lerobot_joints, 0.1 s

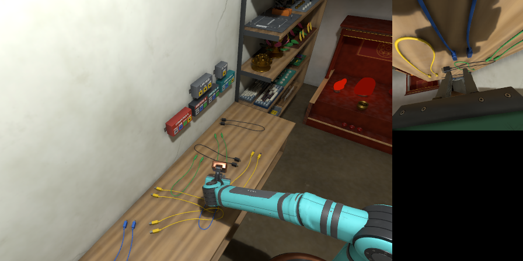R joints -6 -4 127 -66 54 107, 636 -105 65, 39 -70 -60, 87 49 0, 26. Camera 213 449 1037, 52 -51 -68, -73 -68 -6
{"j1.pos": -6.0, "j2.pos": -4.3, "j3.pos": 126.8, "j4.pos": -65.8, "j5.pos": 53.8, "j6.pos": 107.0, "grip.pos": 24}

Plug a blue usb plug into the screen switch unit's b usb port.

{"j1.pos": -5.9, "j2.pos": -3.8, "j3.pos": 127.0, "j4.pos": -66.1, "j5.pos": 54.0, "j6.pos": 108.1, "grip.pos": 24}
